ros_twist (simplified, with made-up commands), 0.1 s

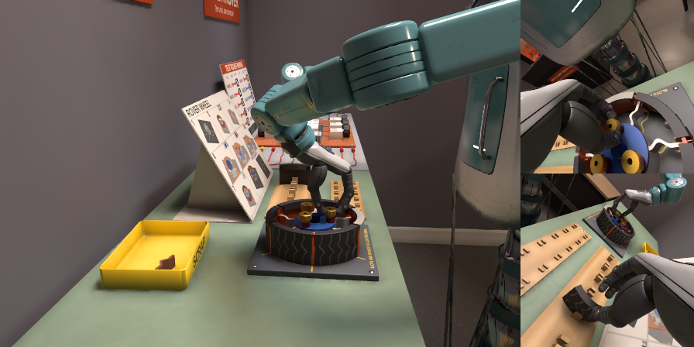R 493 -357 93, 0 0 -100, 1 100 0, 24, tips 15 27 125, 24 66 125, 7 66 125. L 403 52 77, 1 -1 -100, 91 41 0, 17, tips 16 -31 123, 24 -62 125, 7 -63 125. Base. Camera 421 888 387, 13 -95 -27, -99 -13 -2

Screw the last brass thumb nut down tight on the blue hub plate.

right_twist: {linear: {x: 0.000, y: 0.000, z: 0.000}, angular: {x: 0.00, y: 0.00, z: 0.00}}
right_gripper: {position: 0.024}
right_thumb: {thumb_x: 0.000, thumb_y: 0.000, thumb_z: 0.000}
right_index: {index_x: 0.000, index_y: 0.000, index_z: 0.000}
right_middle: {middle_x: 0.000, middle_y: 0.000, middle_z: 0.000}
left_twist: {linear: {x: -0.004, y: 0.002, z: -0.005}, angular: {x: -0.01, y: 0.02, z: -2.05}}
left_gripper: {position: 0.002}
left_thumb: {thumb_x: 0.000, thumb_y: 0.000, thumb_z: 0.000}
left_index: {index_x: 0.000, index_y: 0.000, index_z: 0.000}
left_middle: {middle_x: 0.000, middle_y: 0.000, middle_z: 0.000}
cmd_vel: {linear: {x: 0.000, y: 0.000}, angular: {z: 0.00}}
